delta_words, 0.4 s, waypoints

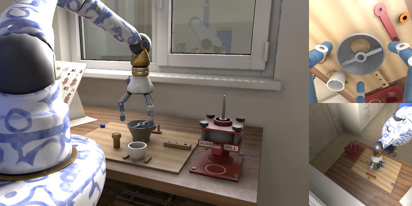R -47 257 871, 0 100 0, 100 0 4, 111, tips 0 -64 147, 55 31 147, -55 32 147. Camera 352, 0 23 97, 100 0 0

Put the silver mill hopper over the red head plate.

R right 1 down 39 away 1 close 12t500510500i493496500m506497500
